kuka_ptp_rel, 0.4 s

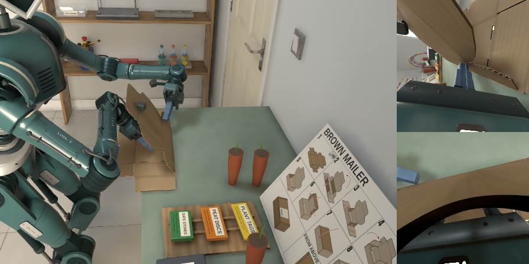R joints 50 17 -83 115 12 -100 85, 423 -3 868, 66 0 -75, 0 -100 0, 70. L joints 46 26 -39 71 105 -91 8, 482 80 910, -29 -82 -49, 17 46 -87, 0. Torso joints 397. Base. Camera 412 -1056 1609, 14 82 -55, 99 -14 5

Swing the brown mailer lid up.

R: PTP_REL {A1 0.01, A2 -0.05, A3 0.01, A4 0.01, A5 0.00, A6 -0.07, A7 -0.01}
R: GRIP(69.9)
L: PTP_REL {A1 -5.31, A2 4.81, A3 -0.61, A4 12.16, A5 -5.91, A6 7.95, A7 8.81}
